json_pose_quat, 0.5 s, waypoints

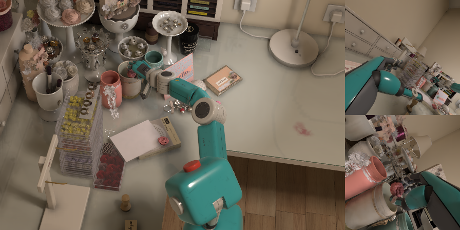R 361 -577 157, 41 -43 -80, 73 -37 57, 25, tips 11 14 82, 14 48 83, 2 49 83, -8 44 81, -18 45 72. L 321 69 179, -18 -97 16, -97 15 -17, 63, tips 10 8 81, 14 -69 82, 3 -70 83, -8 -70 80, -19 -69 68. Camera 143 682 1603, 3 -61 -79, -99 -13 6
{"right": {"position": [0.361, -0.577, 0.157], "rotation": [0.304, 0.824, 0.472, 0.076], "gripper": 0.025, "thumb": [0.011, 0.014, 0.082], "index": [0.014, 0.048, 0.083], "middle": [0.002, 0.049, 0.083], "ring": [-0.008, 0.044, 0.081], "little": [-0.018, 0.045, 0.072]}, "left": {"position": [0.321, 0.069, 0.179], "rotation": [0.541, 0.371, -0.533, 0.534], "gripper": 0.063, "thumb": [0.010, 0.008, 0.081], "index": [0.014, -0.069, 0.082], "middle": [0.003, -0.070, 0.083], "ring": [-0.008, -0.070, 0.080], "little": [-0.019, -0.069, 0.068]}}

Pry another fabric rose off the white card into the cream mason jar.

{"right": {"position": [0.378, -0.619, 0.154], "rotation": [0.318, 0.892, 0.308, 0.091], "gripper": 0.010, "thumb": [0.011, 0.021, 0.080], "index": [0.014, 0.043, 0.082], "middle": [0.002, 0.047, 0.082]}, "left": {"position": [0.321, 0.069, 0.180], "rotation": [0.541, 0.371, -0.533, 0.535]}}
